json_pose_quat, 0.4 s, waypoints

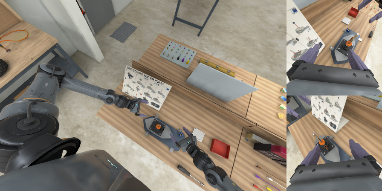R 366 -151 254, 38 66 -64, 87 -50 0, 94. L 368 127 255, 38 -66 -64, -87 -50 0, 94. Base. Head 36 69. Camera 205 33 1020, 29 21 -93, 59 -81 0
{"right": {"position": [0.366, -0.151, 0.254], "rotation": [0.212, -0.786, -0.453, -0.364], "gripper": 0.094}, "left": {"position": [0.368, 0.127, 0.255], "rotation": [0.212, 0.784, -0.455, 0.365], "gripper": 0.094}, "base": [0.000, 0.000, 0.000], "head": [0.627, 1.200]}

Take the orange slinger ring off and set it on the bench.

{"right": {"position": [0.365, -0.150, 0.254]}, "left": {"rotation": [0.212, 0.786, -0.452, 0.364]}, "base": [0.012, -0.029, 0.080]}
